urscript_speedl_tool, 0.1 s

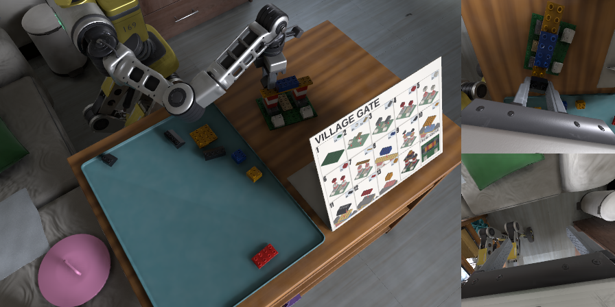R -896 848 1129, 0 100 0, -56 0 83, 110. L 76 814 721, 1 100 0, 32 0 -95, 31. Base. Camera 1735, -4 86 51, 100 4 0

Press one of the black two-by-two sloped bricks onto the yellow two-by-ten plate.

speedl(in_tool([0.000, 0.000, 0.000, 0.00, 0.00, 0.00]), a=5) # right
rq_move(0) # right
speedl(in_tool([-0.001, 0.001, 0.023, 0.02, 0.06, 0.00]), a=5) # left
rq_move(207) # left
set_base([0.000, 0.000, 0.00])
